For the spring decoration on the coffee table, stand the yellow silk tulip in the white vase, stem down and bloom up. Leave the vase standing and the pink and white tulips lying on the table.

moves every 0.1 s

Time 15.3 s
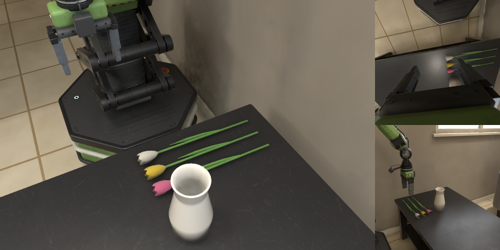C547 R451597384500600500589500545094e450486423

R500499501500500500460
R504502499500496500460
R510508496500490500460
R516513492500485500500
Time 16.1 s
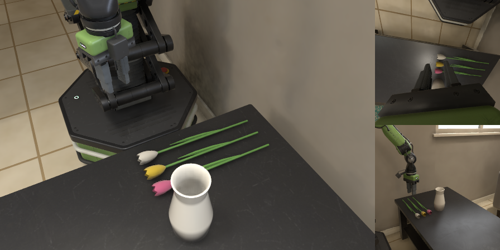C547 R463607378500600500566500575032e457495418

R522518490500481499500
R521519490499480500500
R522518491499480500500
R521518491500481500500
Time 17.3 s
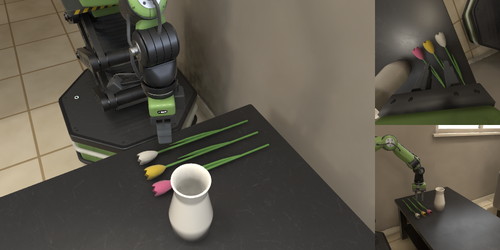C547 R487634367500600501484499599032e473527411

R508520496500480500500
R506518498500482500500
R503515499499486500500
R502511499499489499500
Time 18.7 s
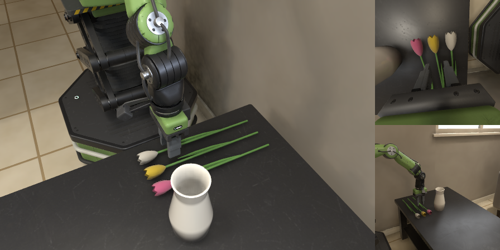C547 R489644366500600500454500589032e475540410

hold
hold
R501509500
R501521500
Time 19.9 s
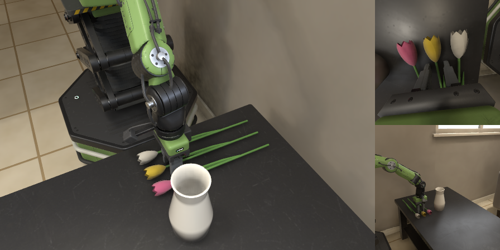C547 R490661366500600500454500589032e471561412

hold
R500499501500500500468
hold
hold
hold
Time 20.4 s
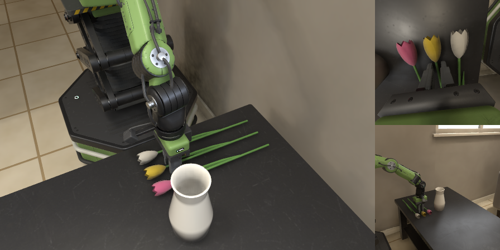C547 R490661366500600500454499589013e471561412

hold
hold
hold
hold
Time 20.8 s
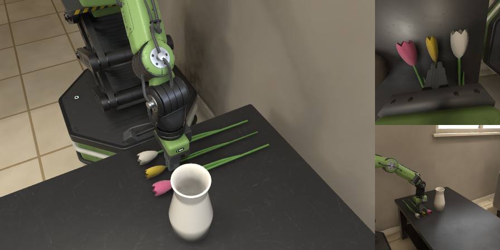C547 R490661366500600500454499589002e471561412

hold
R498481498499500500500
R498463495498499501500
R497451489496498503500
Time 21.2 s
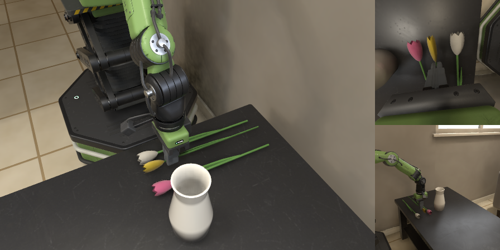C547 R490651364498600498453501588002e473552411

R496448484495497504500
R495446479494496505500
R495447477494495507500
R495448476493495508500
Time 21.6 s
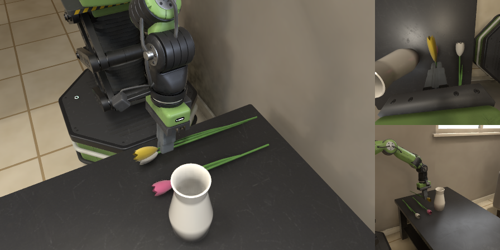C547 R488629355490599488447505585002e477535412

R495448474491495508500
R495448473490494508500
R497448473490494509500
R498448473490493509500
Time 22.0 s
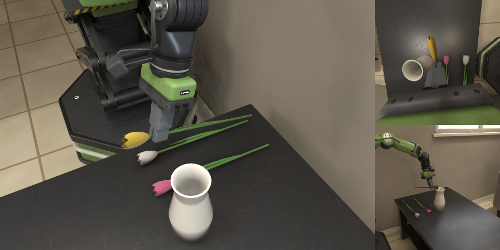C547 R486606343480594473439510579002e481525415

R498449473489493510500
R499447472488493511500
R501448473487492511500
R502450475487492511500
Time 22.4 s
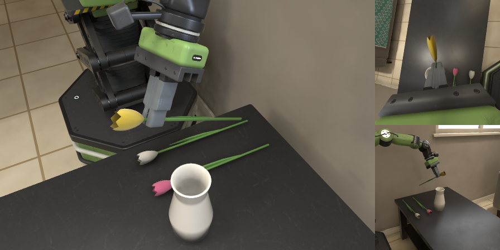C547 R487584331470584454429513569002e484521418

R504451477486492511500
R505454479486492512500
R505457480486492512500
R506461483487492511500
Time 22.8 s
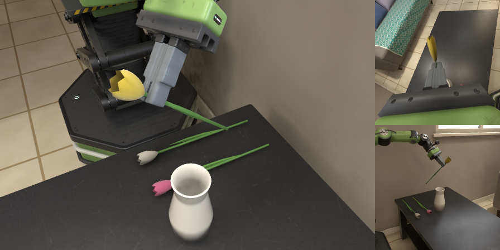C547 R489565321464566435419512557002e487520420

R507464485487492511500
R507468487486492512500
R508473489486491512500
R507477491486491511500
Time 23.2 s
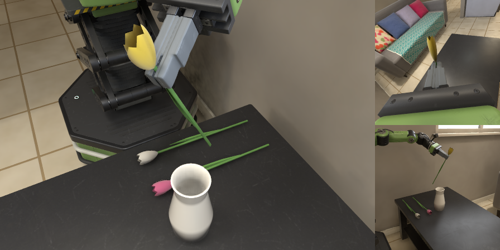C547 R493552316464545419411507544002e493521425

R507481493487492511500
R506487494488493510500
R505493496490494508500
R502498498493496506500
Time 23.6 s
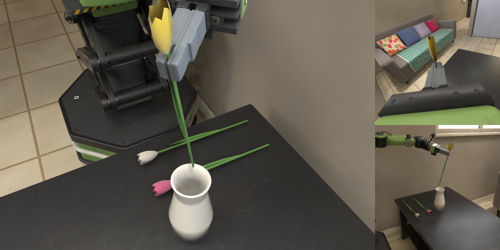C547 R496548313467527409406501534002e499526430

R501499499495497504500
hold
hold
hold
R499500501
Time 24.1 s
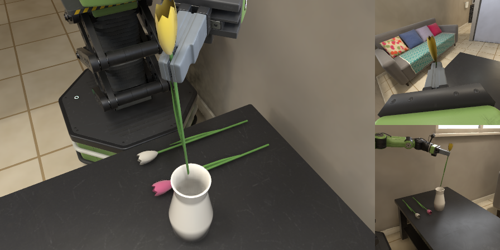C547 R496548313468523408405500532002e501528431

hold
R498500501
R498500501
hold
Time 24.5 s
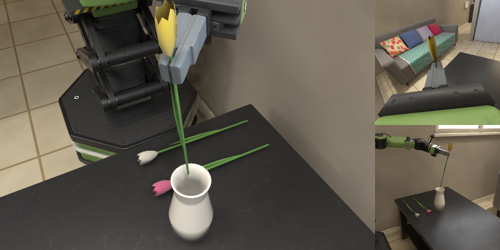C547 R496549313468523408405500532002e501529431

hold
hold
R499514501
R499530502
R500540503
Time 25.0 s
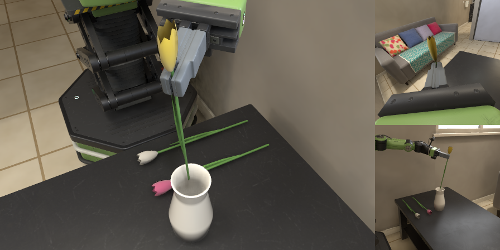C547 R496556314468524408405500532002e501533431

R499543504
R499545504
R500546503
R500545503
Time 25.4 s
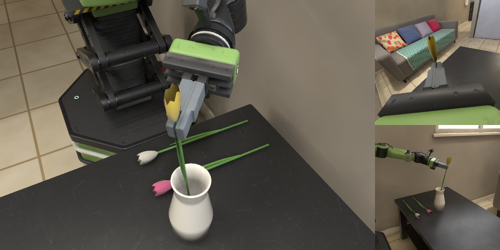C547 R497575315468523408405500533002e501545430

R500545504
R499538504
R499529502
R500520502
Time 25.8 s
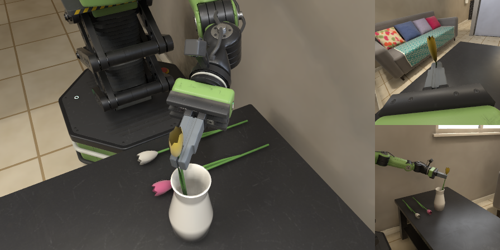C547 R497591316468523408405500533002e497558429

R499514501
R499508501
R499505501
hold
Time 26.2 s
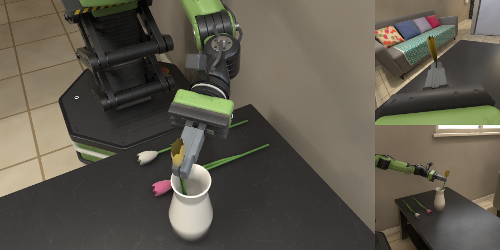C547 R497597316468523408405500533002e494562428

hold
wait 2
R499498501
R499497501
hold
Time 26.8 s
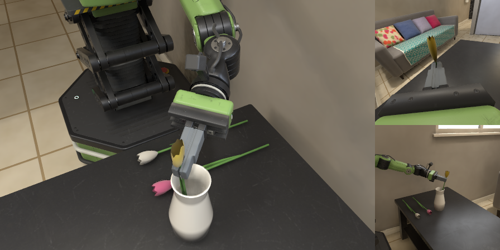C547 R497597316468523408405500532002e495562428

hold
hold
R499498500500500500540
R499498500500500500540
R498499501500500500540
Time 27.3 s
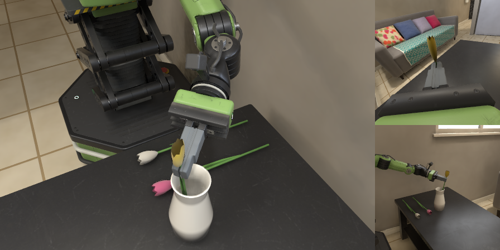C547 R497597316468523408405500533002e494562428

R498499501500500500540
R499498501500500500540
R499498500500500500540
R499498500500500499540
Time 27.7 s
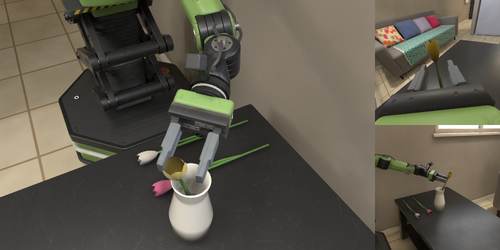C547 R497597316468523408405499532057e494562428

R499499501500500499540
R499499501500500500530
hold
hold
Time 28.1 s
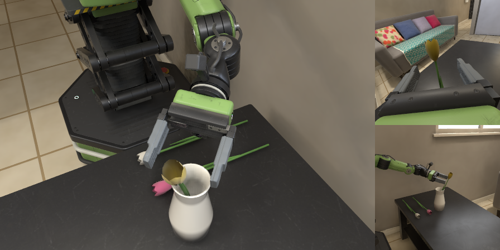C547 R497597316468524408405499533094e494562428

R499498501
R501495509
R505492523
R506488537
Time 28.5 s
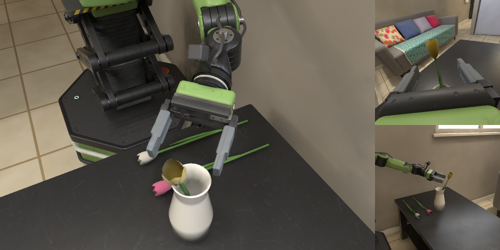C547 R499595322469524408405500532094e501559433

R502485546e538474544
R497485546e530473540
R493488538e520480532
R492491524
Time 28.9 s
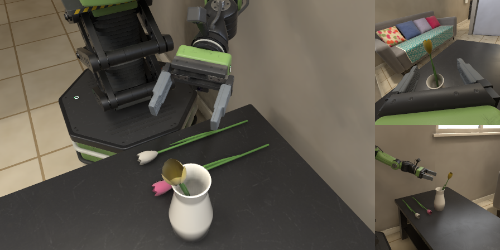C547 R498590340469524408405500532094e514548451

R495495510
R498498502
hold
hold
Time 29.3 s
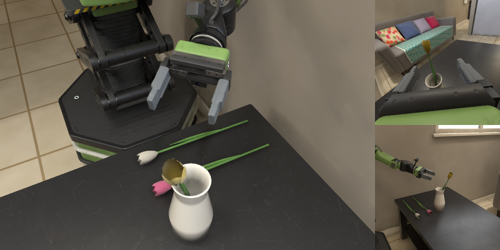C547 R497589341468524408405500532094e515547453

hold
hold
hold
hold
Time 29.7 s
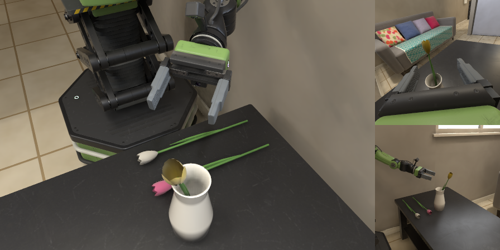C547 R497589341468524408405499533094e515547453

hold
hold
hold
hold
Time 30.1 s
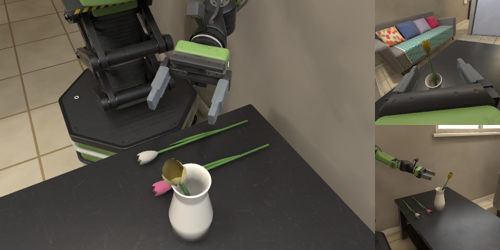C547 R497589341468524408405499533094e515547453

done
